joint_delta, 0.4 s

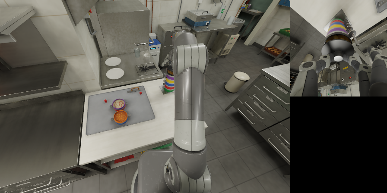R joints -4 40 -16 70 -9 58 -87, 815 -102 1139, 36 -13 -92, 46 88 5, 22, tips 0 -25 175, 30 94 176, 0 20 178, -30 94 176. Torso joints 824. Base. Camera 17 156 1689, 64 -1 -77, -1 -100 0

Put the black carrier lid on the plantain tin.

R502511507526513454515485t500528488i500500500m500458476r500500500 B500500500
